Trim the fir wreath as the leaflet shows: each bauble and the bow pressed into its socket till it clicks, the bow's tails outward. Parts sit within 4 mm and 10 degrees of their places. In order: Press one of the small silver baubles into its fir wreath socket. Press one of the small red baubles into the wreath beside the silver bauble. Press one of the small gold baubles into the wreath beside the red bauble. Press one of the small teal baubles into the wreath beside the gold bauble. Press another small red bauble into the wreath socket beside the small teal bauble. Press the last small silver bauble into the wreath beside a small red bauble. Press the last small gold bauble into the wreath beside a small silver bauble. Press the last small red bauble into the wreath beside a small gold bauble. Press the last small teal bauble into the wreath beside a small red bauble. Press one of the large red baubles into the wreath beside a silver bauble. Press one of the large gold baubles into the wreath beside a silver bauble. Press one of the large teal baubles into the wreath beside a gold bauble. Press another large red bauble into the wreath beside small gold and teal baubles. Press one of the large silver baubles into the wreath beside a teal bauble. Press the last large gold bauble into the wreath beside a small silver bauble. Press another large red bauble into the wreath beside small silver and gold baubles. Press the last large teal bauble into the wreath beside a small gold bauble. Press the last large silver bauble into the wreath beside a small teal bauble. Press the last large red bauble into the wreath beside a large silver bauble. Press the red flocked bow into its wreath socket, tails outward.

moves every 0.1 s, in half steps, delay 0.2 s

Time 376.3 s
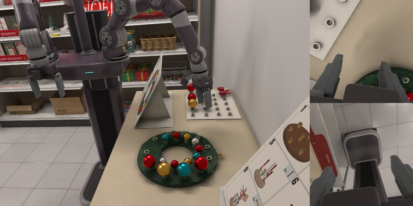C528 R384594455500600499400500507094e364487498 L548628485515599493541488409061e503513502

L522514610503466501500
L518520600503468501500
L515526587501472502500
L510528558500482500500
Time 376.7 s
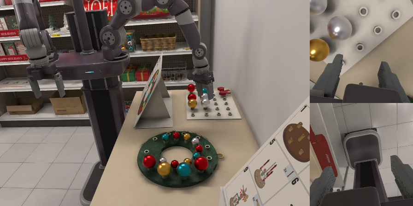C528 R384594455500600499400500507094e364487498 L553630504514599497559489420061e509515514

L506528532502490499500
L501518514
hold
hold
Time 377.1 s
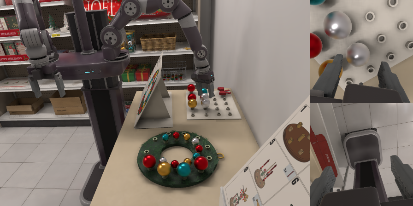C528 R384594455500600499400500507094e364487498 L555636515514599498568489428061e511520519

hold
hold
hold
L499500498
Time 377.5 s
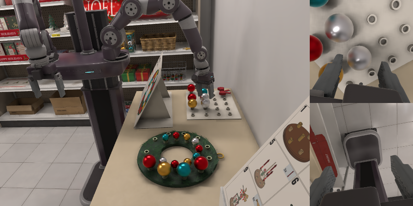C528 R384594455500600499400500507094e364487498 L555637515514599499568489428061e511520519

hold
hold
hold
L497514499
L499530498
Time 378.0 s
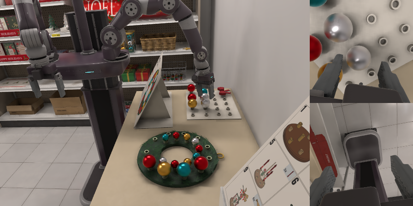C528 R384594455500600499400500507094e364487498 L555637515514599499568489428061e511520518

L499544498
L499546498
L497538499
L498522501
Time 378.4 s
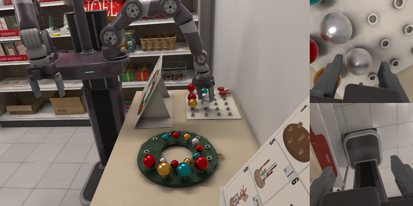C528 R384594455500600499400500507094e364487498 L555644514514599499568490428061e514527518

L496508501
hold
L498498501
L500498500500500500460
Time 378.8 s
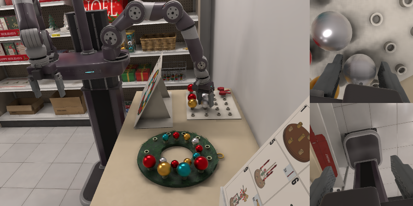C528 R384594455500600499400500507094e364487498 L555649514514599499568489428061e515530518

L500498500500500500460
L498498501500500500460
L498498501500500500490
L498498501500500500490
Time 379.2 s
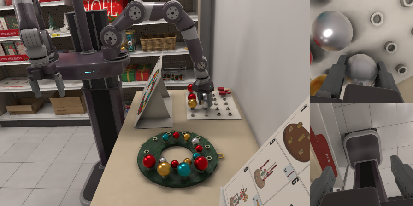C528 R384594455500600499400500507094e364487498 L555649514514599499568490428048e515530518

L498498501499500498490
hold
hold
hold
hold
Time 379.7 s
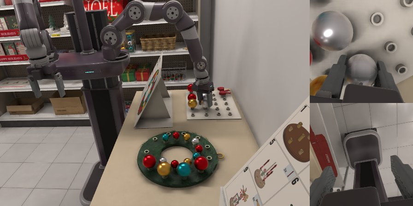C528 R384594455500600499400500507094e364487498 L555649514514599499568489428048e515530518

hold
L498482501
L499462498
L497442488500502500500
L493432471499506503500
L489434444499512503500
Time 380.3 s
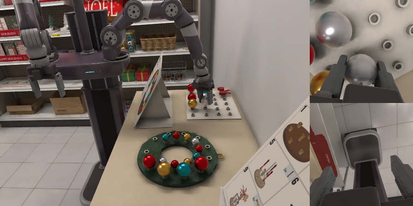C528 R384594455500600499400500507094e364487498 L555640513515599498568489427048e513524517

L487444419501518502500
L485458403500522500500
L482470395498524501500
L481480393498524501500
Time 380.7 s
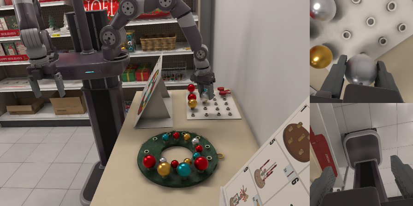C528 R384594455500600499400500507094e364487498 L553630498514599497559489420048e508515508

L483486391498526501500
L480492390498526501500
L480496390498524501500
L481498391498524501500
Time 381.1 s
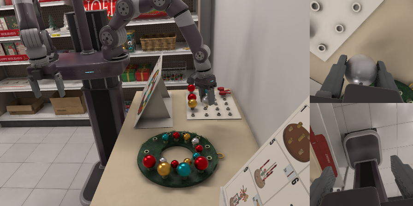C528 R384594455500600499400500507094e364487498 L549627473513599494542489410048e504515496

L483500391498524501500
L483500391498526501500
L481500391498526501500
L481498391497524499500
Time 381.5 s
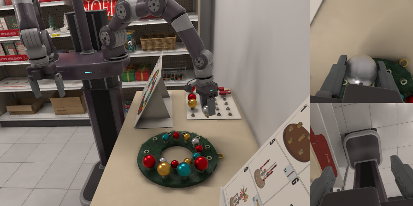C528 R384594455500600499400500507094e364487498 L546628453511599493528490405048e501519484

L481500391497524499500
L481502391499524498500
L481504393499524498500
L484506405497522499500
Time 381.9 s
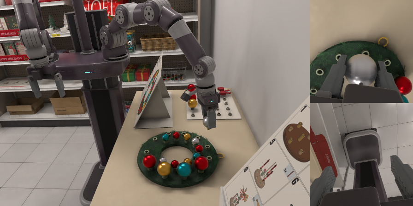C528 R384594455500600499400500507094e364487499 L542628427510599491509490401048e497527473

L485510420497518499500
L489516446498512501500
L493518471498508501500
L496512489
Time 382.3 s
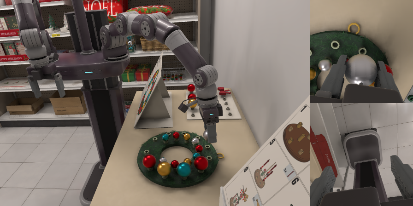C528 R384594455500600499400500507094e364487499 L540630413509599490499490401048e495538465

hold
hold
hold
hold
L499514503
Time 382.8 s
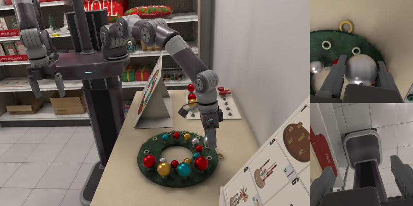C528 R384594455500600499400500507094e364487499 L539632412509599489497489401048e495541464

L497530503
L497538503
L497536503
L497530503
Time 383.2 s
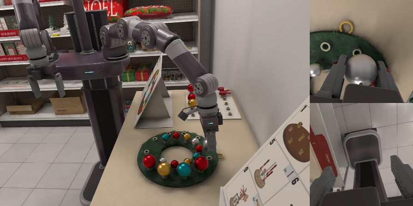C528 R384594455500600499400500507094e364487499 L539638412509599489497489401048e495545464

L499524503
L498518501
L497516503
L498514501499500498500
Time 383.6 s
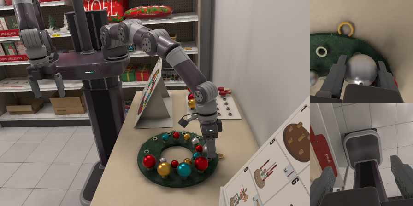C528 R384594455500600499400500507094e364487499 L539643412508599489497489401048e495551464

L498516501
L498508501
hold
hold
